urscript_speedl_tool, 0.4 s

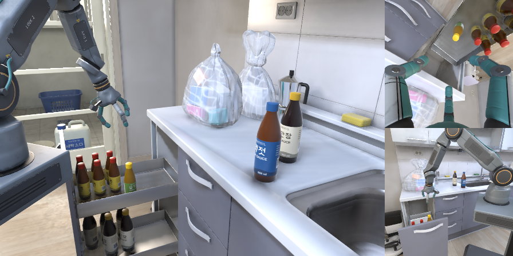R -287 381 1126, 32 93 19, -58 3 81, 88, tips 0 -52 146, 45 26 147, -45 26 146. Camera 1285, 0 34 94, 100 -1 0

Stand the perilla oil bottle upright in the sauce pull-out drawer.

halt
